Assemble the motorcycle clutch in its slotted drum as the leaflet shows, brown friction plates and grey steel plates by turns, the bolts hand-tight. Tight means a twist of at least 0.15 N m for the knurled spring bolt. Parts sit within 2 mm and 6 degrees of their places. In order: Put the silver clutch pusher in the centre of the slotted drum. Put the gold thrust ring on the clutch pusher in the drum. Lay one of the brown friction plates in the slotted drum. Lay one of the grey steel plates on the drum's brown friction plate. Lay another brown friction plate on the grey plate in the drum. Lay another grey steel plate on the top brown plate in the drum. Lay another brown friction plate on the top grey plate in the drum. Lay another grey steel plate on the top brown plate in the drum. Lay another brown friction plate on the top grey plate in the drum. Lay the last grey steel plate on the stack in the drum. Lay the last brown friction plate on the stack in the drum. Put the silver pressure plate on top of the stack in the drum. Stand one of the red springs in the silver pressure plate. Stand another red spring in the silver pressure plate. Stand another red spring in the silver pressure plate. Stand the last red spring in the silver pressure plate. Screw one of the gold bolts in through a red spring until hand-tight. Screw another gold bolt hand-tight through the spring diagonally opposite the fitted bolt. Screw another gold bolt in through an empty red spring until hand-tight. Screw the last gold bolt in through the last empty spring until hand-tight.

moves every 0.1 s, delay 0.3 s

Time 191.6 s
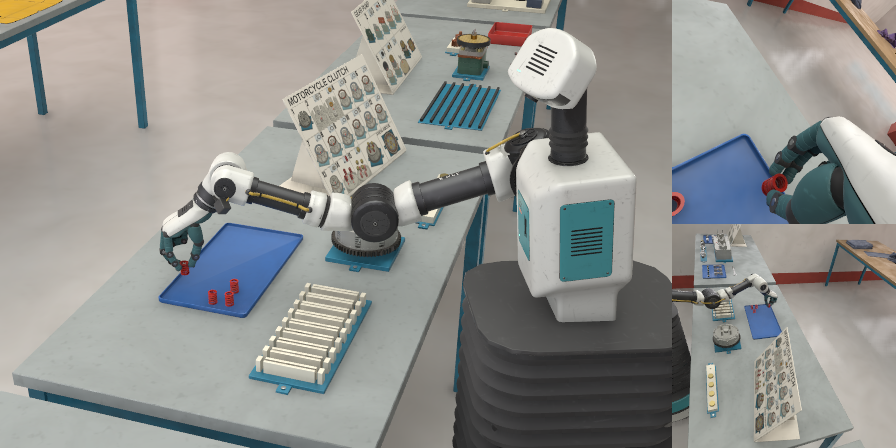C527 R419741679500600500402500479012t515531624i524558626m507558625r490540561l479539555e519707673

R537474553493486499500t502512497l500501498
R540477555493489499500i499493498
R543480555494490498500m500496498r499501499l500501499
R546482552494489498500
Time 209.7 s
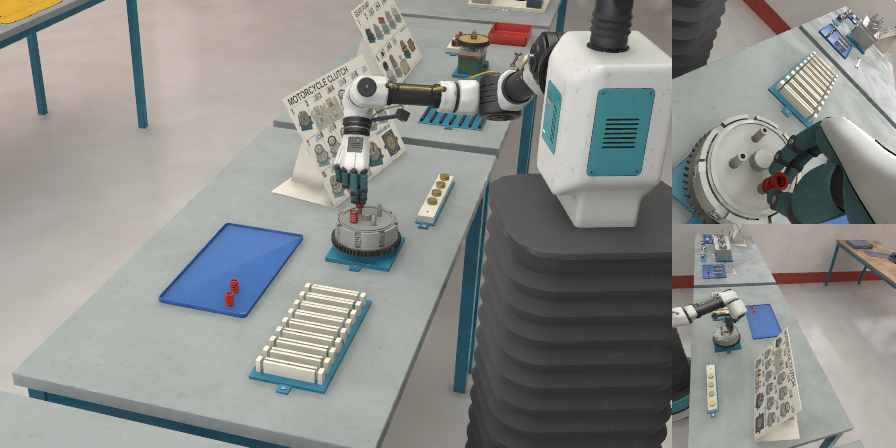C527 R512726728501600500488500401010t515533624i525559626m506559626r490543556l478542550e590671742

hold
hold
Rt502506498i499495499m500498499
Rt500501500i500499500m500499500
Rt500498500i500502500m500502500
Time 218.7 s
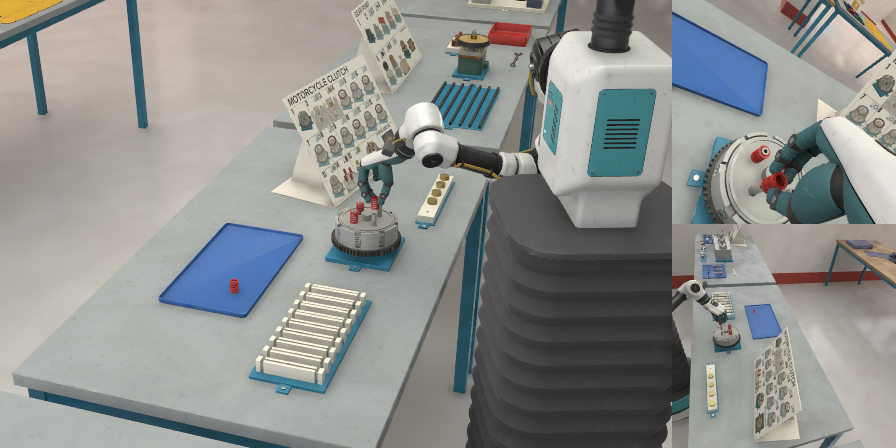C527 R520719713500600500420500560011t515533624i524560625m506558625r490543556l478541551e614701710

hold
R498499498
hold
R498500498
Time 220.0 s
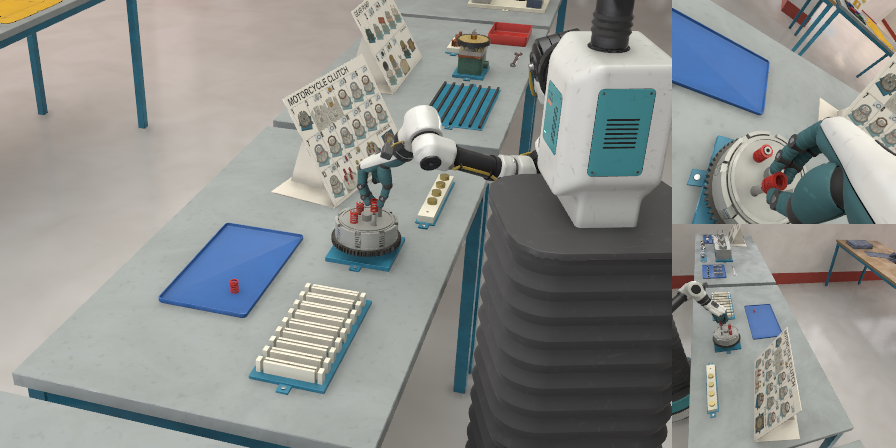C527 R520722713500600500420500560011t515533625i524560625m506558625r490543556l478541551e615701708

R500512499
R500512499
hold
hold
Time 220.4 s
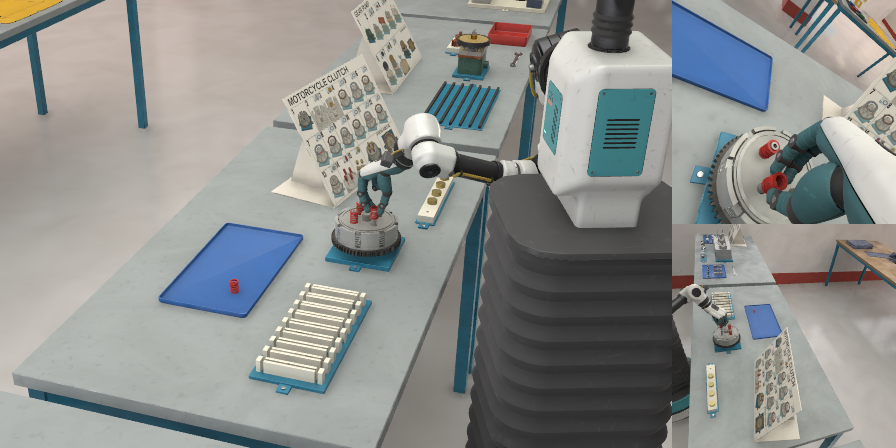C527 R520726713500600500420500560011t515533625i523560625m506558625r490543556l478541551e616702706

R499499499
hold
hold
hold
Rt500509497i499495498m500496498
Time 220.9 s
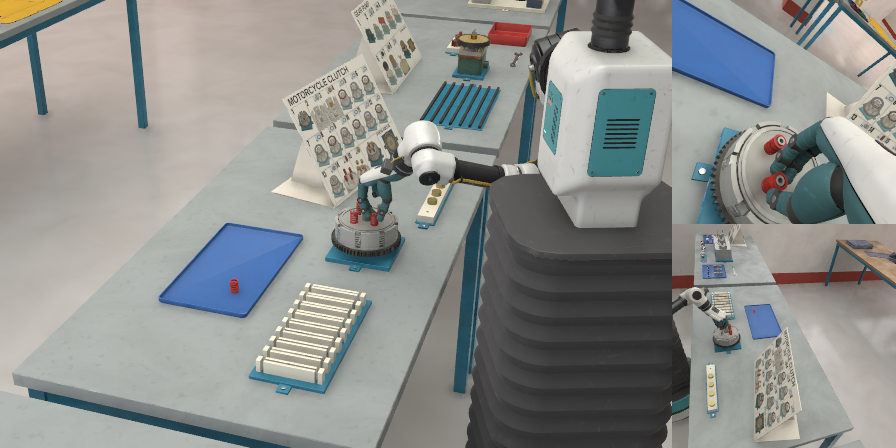C527 R520729713500600500420500560011t515533625i523560625m506558625r490543556l478541551e617703704

Rt500503499i500498499m500498499
Rt500499500i500501500m500501500
Rt500497500i500504500m500503500
Rt500495500i500506500m500505500
Rt500486500i500515500m500516500r500498504l500500503
Rt500489499i500511500m500514500r500499504l500499503
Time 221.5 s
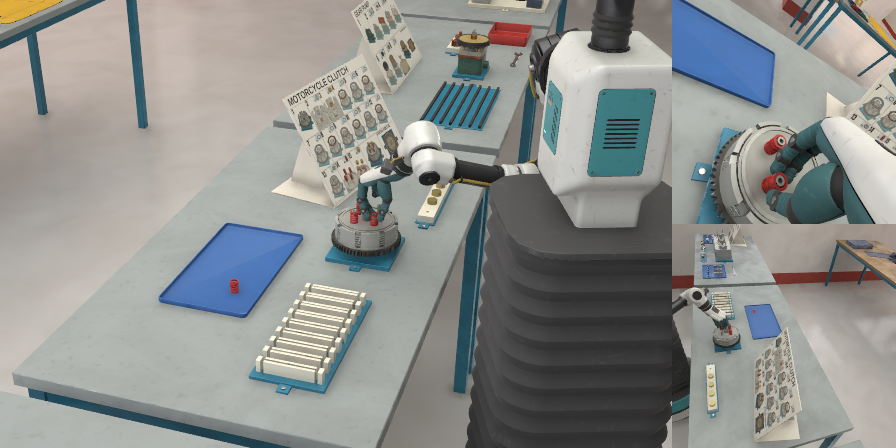C527 R520729713500600500420500560013t515532625i524560625m507558625r490543556l478541551e617703704

Ri500507500m500514500r500498507l501498506
Rt500499500m500511501l500499504
Rm500508501r500500504l500500503
R499498499r500500502l500500502
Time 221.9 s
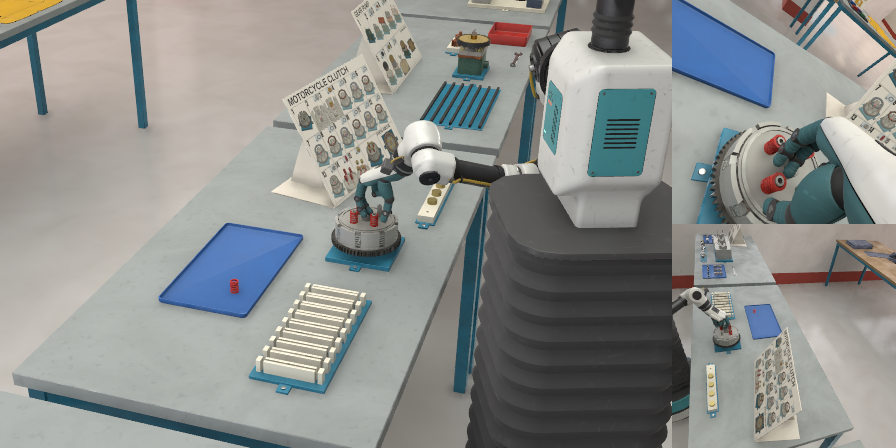C527 R520729713500600500420500560034t515521625i524573625m506568624r490541559l478541553e617703704

R499487498m500504502r500500502
R498475498500499499500
R493466495500497498500m500497500l500500501
R486464490500496496500m500495500r500500501
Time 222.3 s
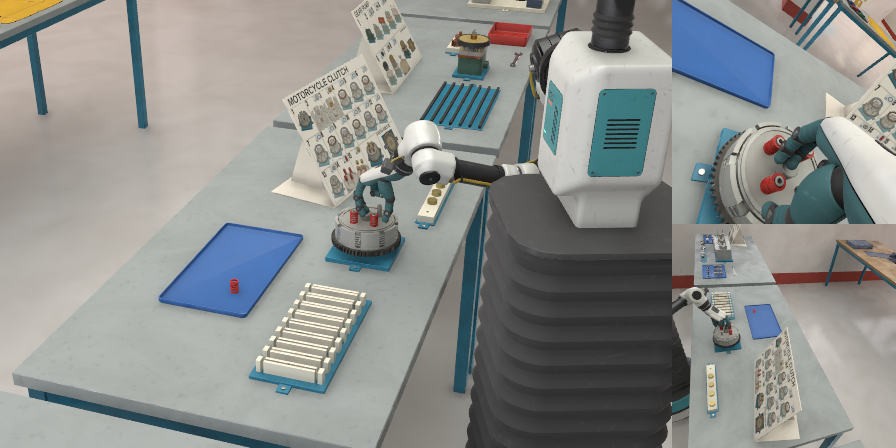C527 R520729713500600500420500560041t515520625i524574625m506577624r490541564l478540557e617703704

R473466482500495493500m500495499
R462470475499494491500m500497500l501499501
R452478470499494490500
R447487467499495490500
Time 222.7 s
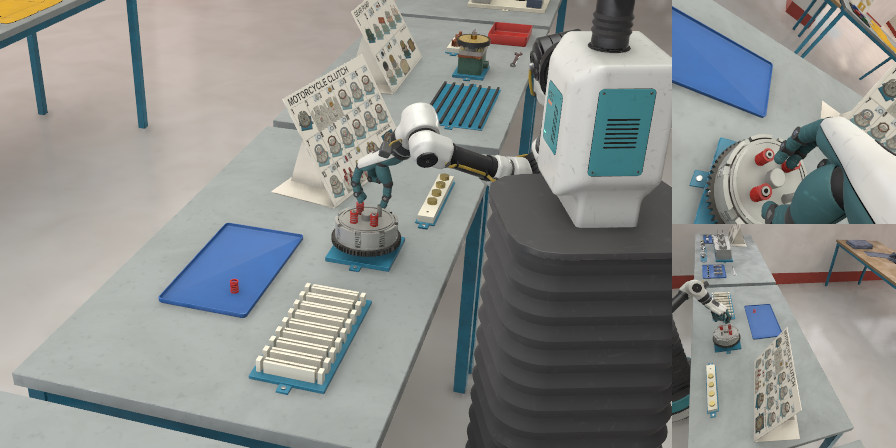C527 R518718712502600500418502558041t515520625i524574625m506577626r490541565l478540559e609703706

R445499467499495493500
R444509469499495497500
R446518473500495501500
R446523475500496504500
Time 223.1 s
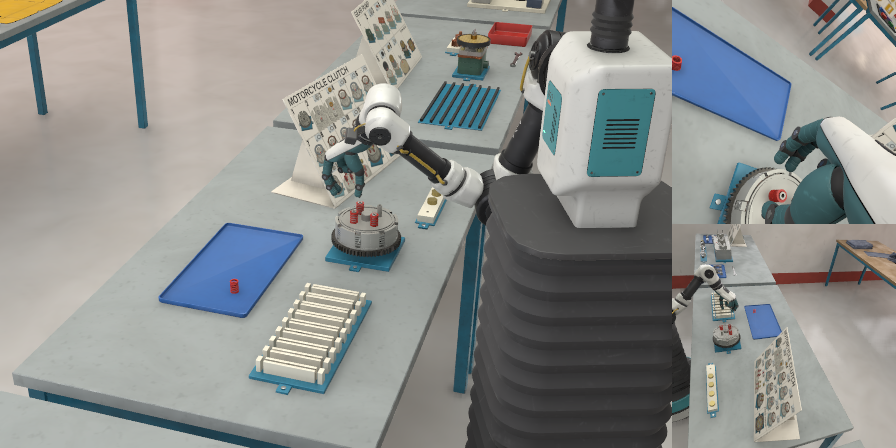C527 R502709701515599499415513551039t515520625i524574625m506574625r490541566l479539560e579705684

R448528476500497506500
R450531477500497508500
R451533478501497509500
R452533479500497509500
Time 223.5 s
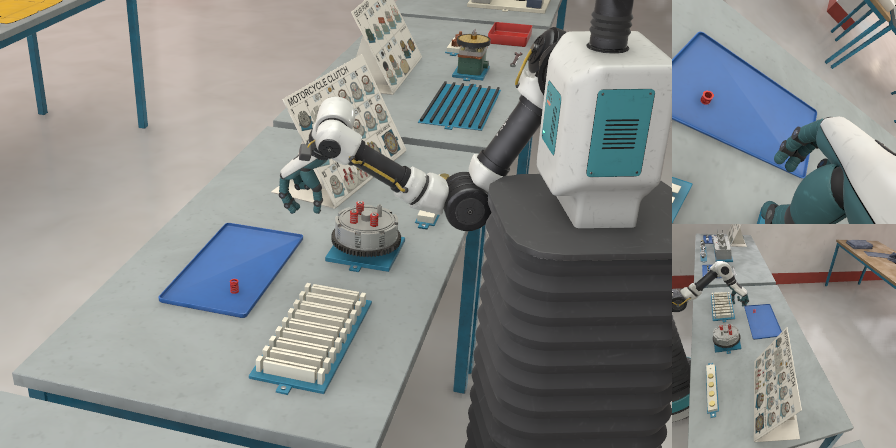C527 R480715690517598500412516545039t515520625i524574625m506574625r490541566l479539560e563699670

R457531481500497508500
R463527484500497507500
R472521488500498506500
R481515492500498505500
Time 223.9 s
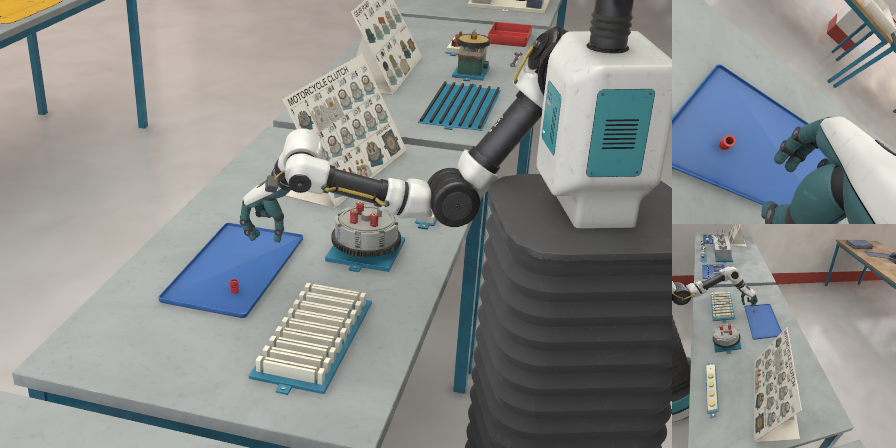C527 R459728681509600500409508541039t515520625i524574625m506574625r490541566l479539560e555694664

R491508496
hold
R501499500
hold
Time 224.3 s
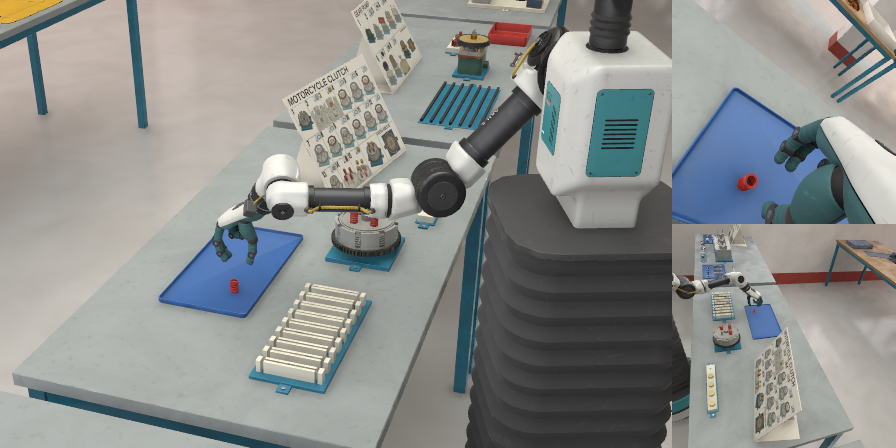C527 R447737676502600501407502538039t515520625i524574625m506574625r490541566l479539560e549688663

R501499500500500501500
hold
hold
R500507497t500506500i500495500m500495500
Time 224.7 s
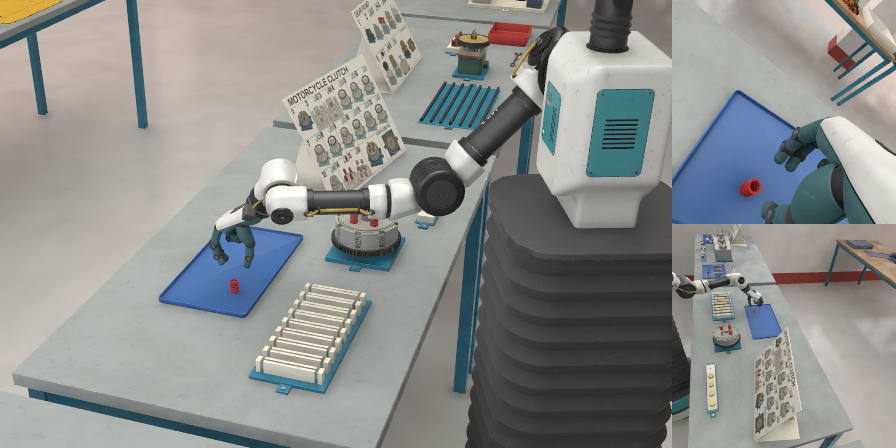C527 R446738676501600501407501537039t515520625i524574625m506574625r490541566l479539560e548688663

R500515494499500501500
R500521494t500506500i500495500m500495500
R500520495t500506500i500495500m500494500
R500517497t500506500i500495500m500495500
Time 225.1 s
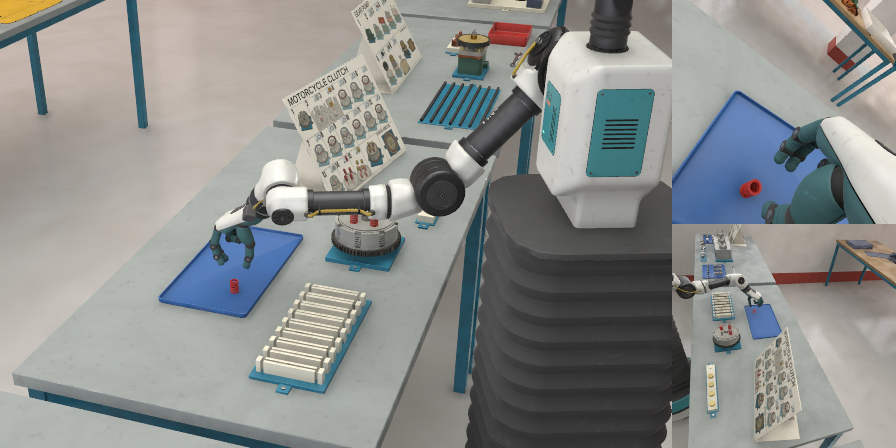C527 R446739675500600501407500537037t515521625i524573625m506573626r490541566l479539560e548688663

R501513498t500506500i500495500m500494500
R501507499t500506500i500495500m500494500
R501502500t500506500i500495500m500494500
Rt500506500i500495500m500494500
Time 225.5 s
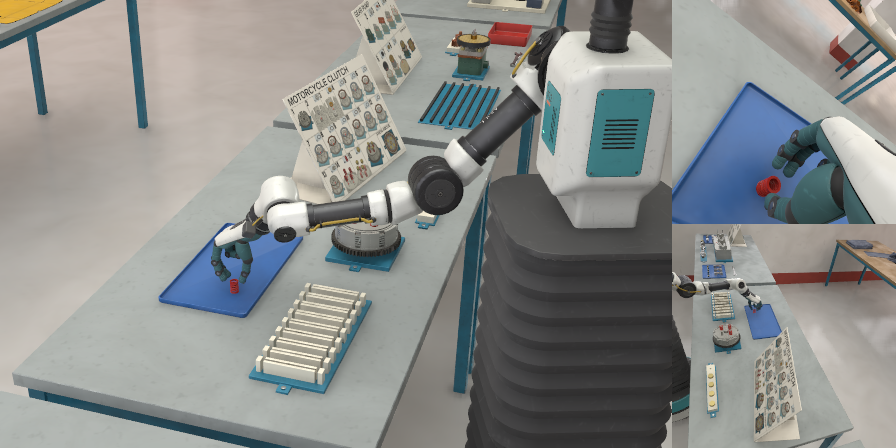C527 R445747674500600500407500537022t515529625i524566625m506566626r490541566l479539560e547687663

Rt500503499i500499500m500499499
R501498499t500507497i499498499m500497498r500500499l500500499
Rt501511496i499496498m500496497r500500497l500500498
Rt501513496i499494498m500494498l501500497
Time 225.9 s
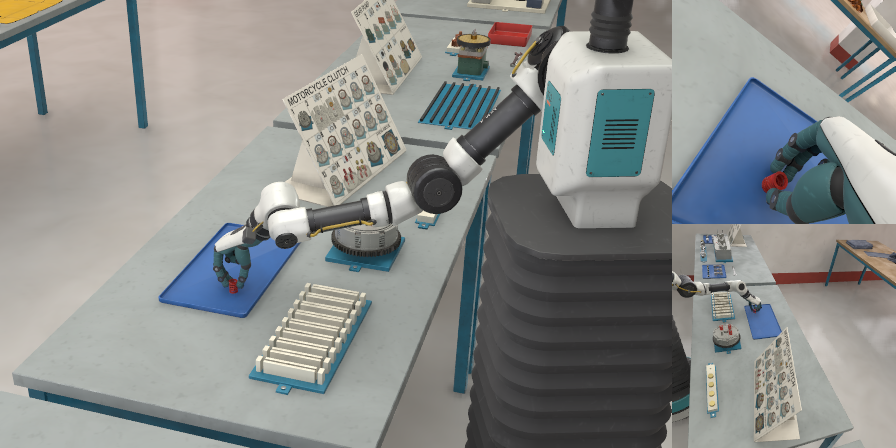C527 R445750674500600500407500537012t515533626i524561626m506560626r490541566l479539560e547687663

Rr500500497
Rr500500497l501501497
Rm499494497r500500497
Rr500500497l500500498
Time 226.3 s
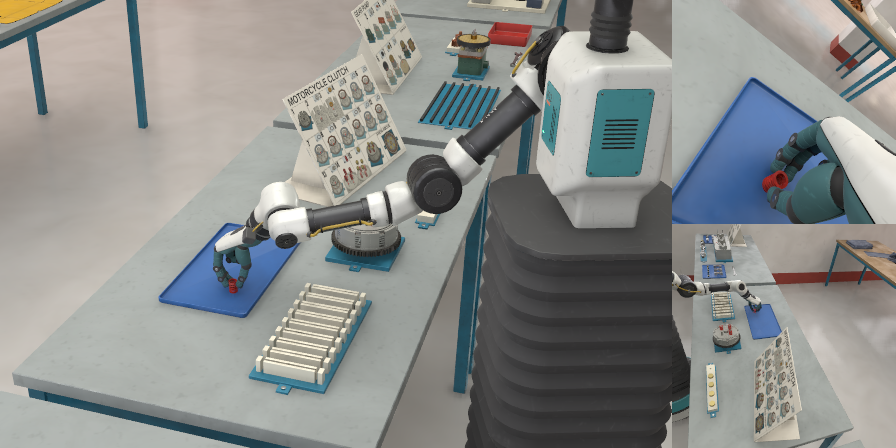C527 R445750674500600500407500537011t515535624i524562625m507560625r490541563l479539557e547687663

R502497500r500500497l500500498
R503497500
Rm500495498r500501497l500501498
hold
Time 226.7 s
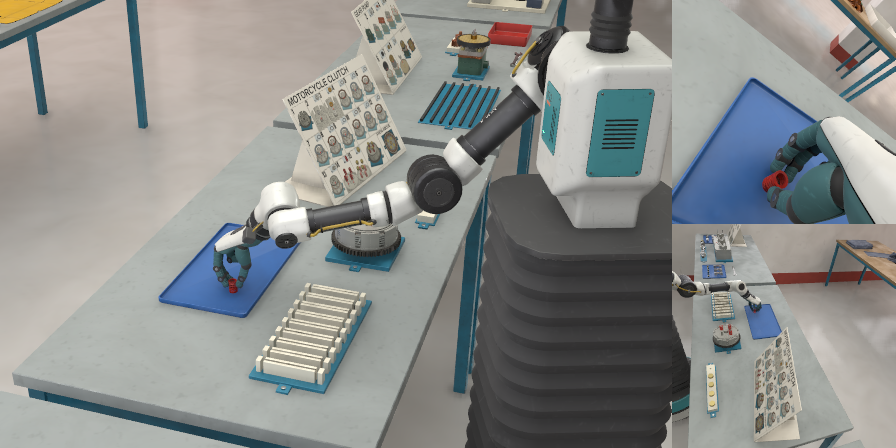C527 R445750674500600500407500537011t515535624i524562625m506560625r490540560l479539555e547687663

hold
Rr499501499l500501499
R501497499
R501488499
R502478499r500501499l500501499
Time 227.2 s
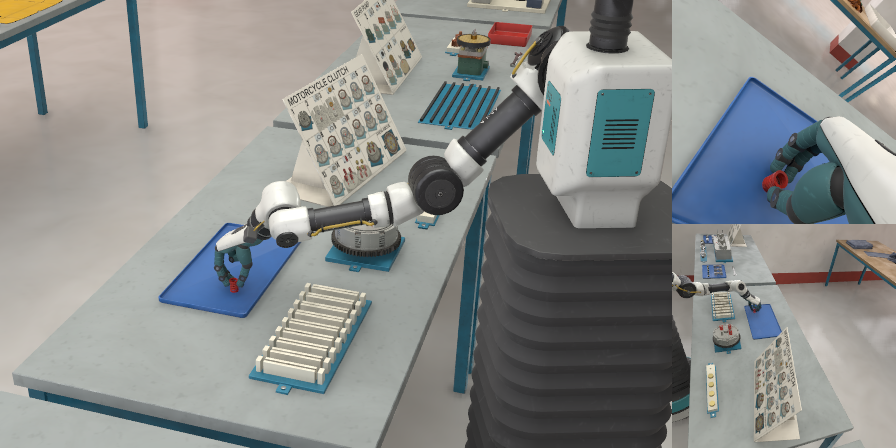C527 R446750674500600500407500537011t515535624i524562625m506560625r490541557l479540552e548687663

R504470502500499500500
R508466505500498499500
R515462512500497499500
R522460517500496499500
